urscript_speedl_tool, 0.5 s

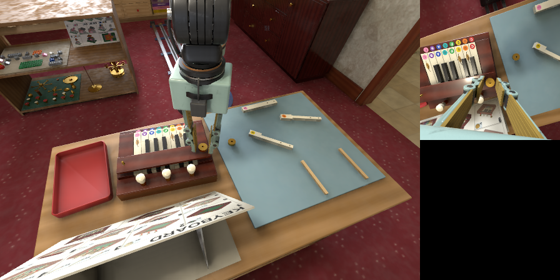R -10 459 351, 0 100 0, 99 0 -12, 37. Camera 1332, 2 78 62, 100 -2 0

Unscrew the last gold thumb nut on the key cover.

speedl(in_tool([0.000, 0.001, 0.000, 0.00, -0.01, 1.54]), a=5)
rq_move(202)
